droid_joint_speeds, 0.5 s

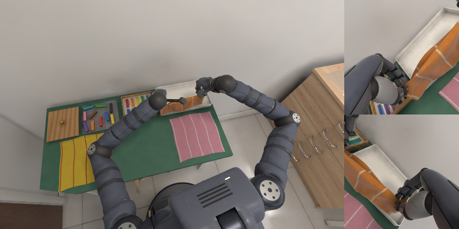R joints 86 51 -68 108 -112 82 -139, 566 -202 172, -1 -1 -100, 98 22 -1, 3, tips 15 38 124, 21 54 126, 4 57 125, -13 50 121, -28 52 109. L joints 76 17 -61 97 48 -94 51, 574 -5 143, -1 0 -100, -96 26 1, 1, tips 16 -42 122, 21 -58 124, 4 -58 124, -12 -55 122, -28 -56 109. Torso joints 535. Base. Camera 110 106 924, 45 -16 -88, -28 -96 3

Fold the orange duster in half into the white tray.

[-0.02, 0.08, 0.02, -0.20, 0.06, -0.09, -0.25, 0.99, 0.000, 0.000, 0.000, 0.000, 0.000, 0.000, 0.000, 0.000, 0.000, 0.000, 0.000, 0.000, 0.000, 0.000, 0.000, 0.07, -0.22, -0.07, -0.32, -0.04, 0.12, -0.04, 1.00, 0.000, 0.000, 0.000, 0.000, 0.000, 0.000, 0.000, 0.000, 0.000, 0.000, 0.000, 0.000, 0.000, 0.000, 0.000, 0.000, 0.000, 0.000, 0.000]
